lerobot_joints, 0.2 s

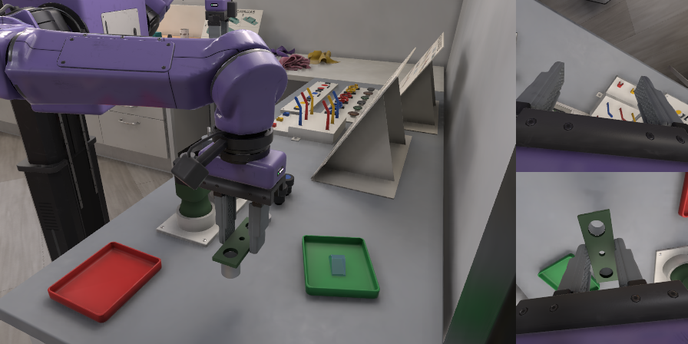R joints 112 78 66 84 -51 -108 -32, 491 -520 972, -1 0 -100, -95 32 1, 34. L joints 142 40 68 124 100 99 -137, 345 98 1114, 0 0 -100, 0 100 0, 94. Torso joints 752. Base. Camera 546 -909 1269, -8 89 -46, 99 10 2
{"right_j1.pos": 111.9, "right_j2.pos": 77.6, "right_j3.pos": 66.2, "right_j4.pos": 84.2, "right_j5.pos": -50.6, "right_j6.pos": -107.5, "right_j7.pos": -31.7, "right_grip.pos": 36, "left_j1.pos": 141.9, "left_j2.pos": 40.1, "left_j3.pos": 68.2, "left_j4.pos": 123.9, "left_j5.pos": 99.6, "left_j6.pos": 98.7, "left_j7.pos": -137.0, "left_grip.pos": 100, "t1.pos": 752.0, "forward.pos": 0.0, "left.pos": 0.0, "turn_left.pos": 0.0}

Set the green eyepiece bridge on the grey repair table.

{"right_j1.pos": 106.1, "right_j2.pos": 77.1, "right_j3.pos": 63.2, "right_j4.pos": 83.9, "right_j5.pos": -56.4, "right_j6.pos": -95.3, "right_j7.pos": -37.3, "right_grip.pos": 29, "left_j1.pos": 141.9, "left_j2.pos": 40.1, "left_j3.pos": 68.1, "left_j4.pos": 123.9, "left_j5.pos": 99.6, "left_j6.pos": 98.7, "left_j7.pos": -137.0, "left_grip.pos": 100, "t1.pos": 752.1, "forward.pos": 0.0, "left.pos": 0.0, "turn_left.pos": 0.0}
